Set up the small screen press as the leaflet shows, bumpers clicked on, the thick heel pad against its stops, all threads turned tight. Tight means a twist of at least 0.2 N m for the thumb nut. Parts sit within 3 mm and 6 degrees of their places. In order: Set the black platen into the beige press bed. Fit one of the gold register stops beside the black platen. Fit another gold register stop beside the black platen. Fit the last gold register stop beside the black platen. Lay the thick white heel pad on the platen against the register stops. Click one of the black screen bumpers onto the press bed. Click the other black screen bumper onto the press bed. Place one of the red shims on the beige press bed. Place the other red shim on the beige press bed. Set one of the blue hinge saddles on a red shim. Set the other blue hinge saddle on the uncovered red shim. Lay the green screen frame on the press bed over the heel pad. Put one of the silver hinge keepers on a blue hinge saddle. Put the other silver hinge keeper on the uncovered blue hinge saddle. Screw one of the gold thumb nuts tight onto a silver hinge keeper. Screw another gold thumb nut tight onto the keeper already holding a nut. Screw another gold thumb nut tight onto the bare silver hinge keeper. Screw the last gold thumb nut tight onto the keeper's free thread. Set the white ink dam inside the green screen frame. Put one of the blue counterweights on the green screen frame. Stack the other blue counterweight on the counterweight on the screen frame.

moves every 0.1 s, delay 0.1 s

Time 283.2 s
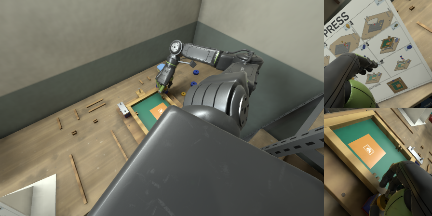C558 R508628364499600500438500421021t517522607i517572607m506544574r490540566l478539560e575570338 L388601197500600500554500416096t515512623i521394624m504394625r487393622l472396602e440594129 E443557

R489499511t499500500
R483499513
R486500518i499498500e484478518
R483500503
R479499481i500496500
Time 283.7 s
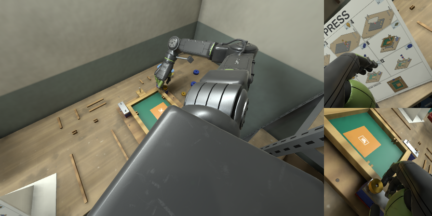C558 R504628372499600501438500421021t517522606i516573608m506544574r490540566l478539560e571564344 L388601197500600500554500416096t515512623i521394624m504394625r487393622l472396602e441593129 E443557

R491499477i500499500
R510499487
R516500488
R514500483t504501500
R518500495t505502499e511506489
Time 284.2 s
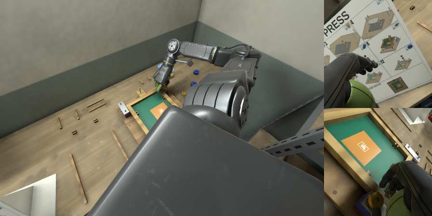C558 R504628363499600501438500421022t513520607i517571608m506544574r490540566l478539560e574566341 L388601197500600500554500416096t515512623i521394624m504394625r487393622l472396602e440593128 E443557

R521500514e503498498
R507499520e494493507
R489499512t499500500e488489513
R483499513
R486500517
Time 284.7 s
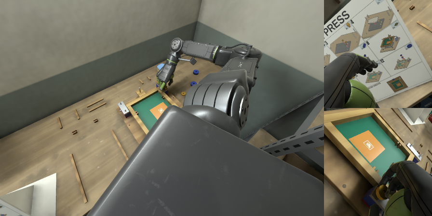C558 R506628368499600500439499421021t517522606i517573608m506544574r490540566l478539560e574566342 L388601198500600500554500416096t515512623i521394624m504394625r487393622l472396602e440594130 E443557

R484500503
R479499481i500497499e495492505
R491499477
R510499487
R517500488i500501500
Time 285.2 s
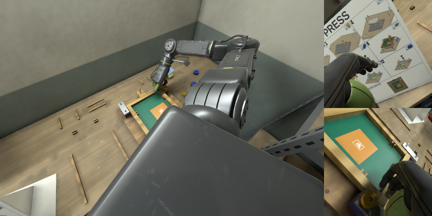C558 R500628365499600501438500421021t514522606i517571607m506544574r490540566l478539560e570560345 L388601197500600500554500416096t515512623i521394624m504394625r487393622l472396602e441593129 E443557

R513500482t504501500
R507500482t505502499
R501499488t504504498
Rt501504498
hold
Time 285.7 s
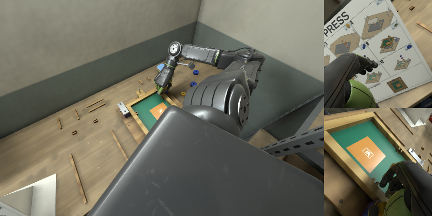C558 R505628360499600500438500421022t519521606i517572607m506544574r490540566l478539560e576567339 L388601197500600500554500416096t515512623i521394624m504394625r487393622l472396602e440594129 E443557

R500500502
R510499514500500499500t498502500
R518499526501500499500
R507499522t498500501
R490499510t499498501e489483514
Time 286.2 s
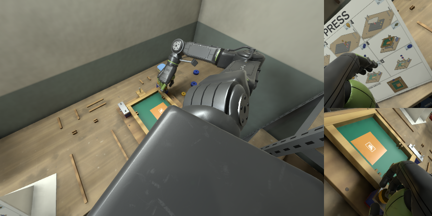C558 R509628367500600501438501422019t518524606i517572607m506544574r490540566l478539560e576567339 L388601197500600500554500416096t515512623i521394624m504394625r487393622l472396602e441594129 E443557

R483499511i500499500e484478518
R486499516e481474519
R483499502i500497500e488479512
R479500480i500497500e496492504
R491500477i500499500
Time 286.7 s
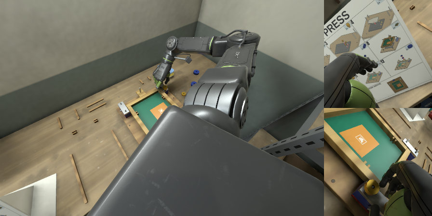C558 R501628369500600501438501421020t517522607i517571608m506544574r490540566l478539560e569557346 L388601197500600500554500416096t515512623i521394624m504394625r487393622l472396602e441593129 E443557

R509498487
R516500487i500501500
R515500482t505501499
R519499494t507503498
R522499512
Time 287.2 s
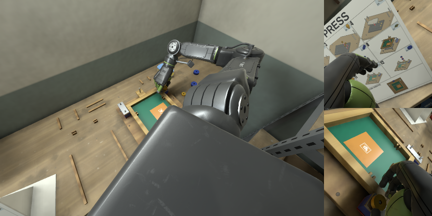C558 R505628361500600501438501421023t515519608i517572608m506544574r490540566l478539560e575565340 L388601197500600500554500416096t515512623i521394624m504394625r487393622l472396602e440593128 E443557

R508499519
R489500512t499500500e487484515
R483500512e483475519
R486500517
R484499502i499498499
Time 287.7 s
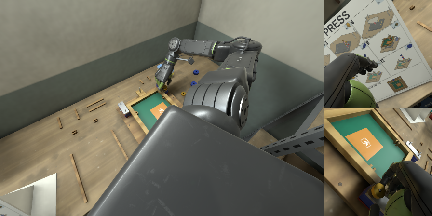C558 R505628370500600501438501421021t517523606i517573608m506544574r490540566l478539560e572561344 L388601198500600500554500416096t515512623i521394624m504394625r487393622l472396602e441594129 E443557

R480499480
R492499477i500499500
R509499488
R516500487
R515500482
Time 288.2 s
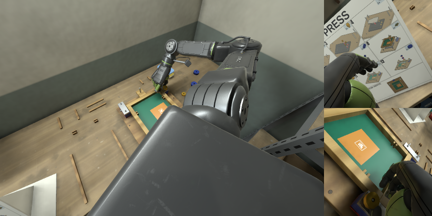C558 R502628365499600502438501421021t512522606i517571608m506544574r490540566l478539560e572561344 L388601197500600500554500416096t515512623i521394624m504394625r487393622l472396602e441594129 E443557

R520500494t507502500
R522499512t507504498
R508498518
R489499511t499500500e487485515
R483500513e483476519
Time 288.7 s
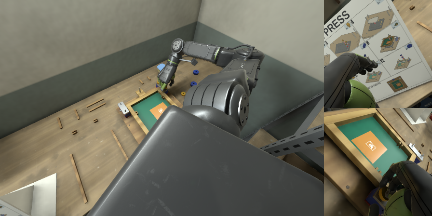C558 R508628367500600501438500421020t518523606i517572608m506544574r490540566l478539560e575566341 L388601198500600500554500416096t515512623i521394624m504394625r487393622l472396602e440594130 E443557

R487500517e479470521
R485499502
R480499480
R491499477
R509499488
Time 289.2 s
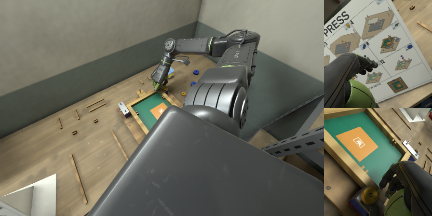C558 R499629365500600501438501421020t517522607i517571608m506544574r490540566l478539560e569556347 L388601197500600500554500416096t515512623i521394624m504394625r487393622l472396602e441593129 E443557

R516500487
R515500482t505501499
R519500495
R522499512t508505498
R508498518t502502499
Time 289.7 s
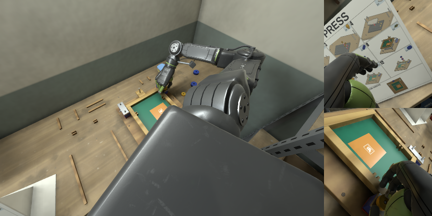C558 R507629363500600501438501421021t517522607i517571608m506544574r490540566l478539560e575566339 L388601197500600500554500416096t515512623i521394624m504394625r487393622l472396602e440594129 E443557

R490499511t499500500e488485514
R483500513e483475519
R486500518
R484499503
R479499481
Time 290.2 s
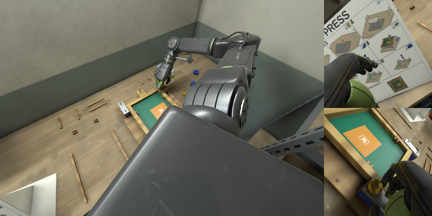C558 R504629371500600501438501421020t517522606i517572608m506544574r490540566l478539560e570558346 L388601197500600500554500416096t515512623i521394624m504394625r487393622l472396602e441593129 E443557

R491499477
R509499487
R517500488
R516500483t505500500
R519500494t507502499
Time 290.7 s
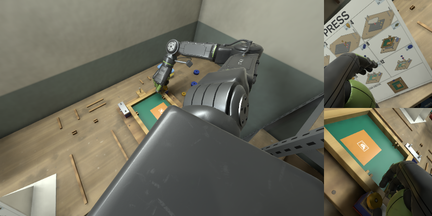C558 R503628363499600502438501421023t511520607i517571608m506544574r490540566l478539560e573563342 L388601197500600500554500416096t515512623i521394624m504394625r487393622l472396602e441593128 E443557

R522499512t507504498
R508498519t502502499
R489500512t499500500e487483515
R483500513e483475519
R486500518500500500500e480469520
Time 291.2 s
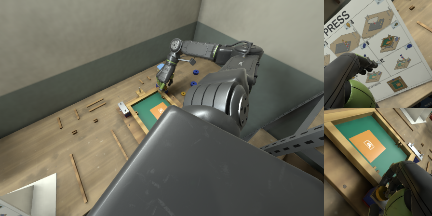C558 R506629368500600501439501421021t518523606i517572608m506544574r490540566l478539560e573564342 L388601198500600500554500416096t515512623i521394624m504394625r487393622l472396602e440594130 E443557

R490499509500495500500e481475516
R492498493500489500500e488496508
R496498485500484500500e495513501
R504499486501482500500e497512500
R508500491500486500500
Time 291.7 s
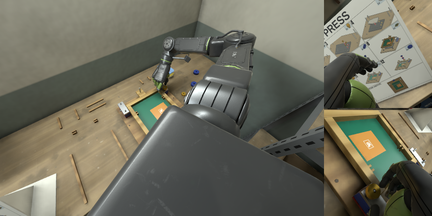C558 R502629367500600501453501411020t517522606i517571608m506544574r490540566l478539560e567558348 L388601197500600500554500416096t515512623i521394624m504394625r487393622l472396602e440593129 E443557

R505499496500493500500
hold
hold
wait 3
R501499499
hold
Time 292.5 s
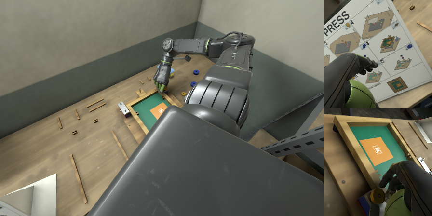C558 R504629366500600501462501407020t517522606i517571608m506544574r490540566l478539560e567559348 L388601197500600500554500416096t515512623i521394624m504394625r487393622l472396602e441594129 E443557

hold
hold
R500500501
Rt500506500i501494500
Rt500509500i500495500
Rt500507498i501493497m500500498r500500499l500500499
